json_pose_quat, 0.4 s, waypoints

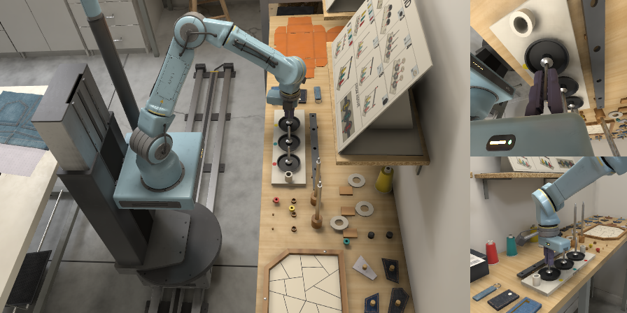R 530 127 72, 0 0 -100, 98 -22 0, 6. Base. Camera 535 -960 1169, -13 63 -77, 99 8 -10
{"arm": {"position": [0.530, 0.127, 0.072], "rotation": [0.002, -0.780, -0.626, -0.002], "gripper": 0.006}, "base": [0.000, 0.000, 0.000]}

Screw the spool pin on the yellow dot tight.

{"arm": {"position": [0.528, 0.124, 0.071], "rotation": [0.006, -0.976, -0.219, -0.002], "gripper": 0.000}}
